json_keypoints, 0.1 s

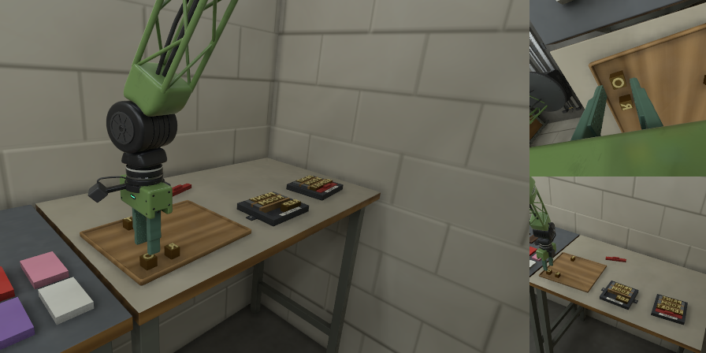R 906 245 49, 0 0 -100, 100 -1 0, 40. Base. Camera 370 531 395, 62 -72 -30, -74 -67 8
{"arm": {"points": [905.8, 245.3, 168.6, 876.2, 245.3, 48.5, 935.8, 245.0, 48.6]}, "base": [0.0, 0.0, 0.000]}

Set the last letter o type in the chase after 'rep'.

{"arm": {"points": [905.8, 245.3, 160.6, 876.3, 244.6, 40.5, 935.8, 245.7, 40.6]}, "base": [0.1, 0.1, 0.000]}
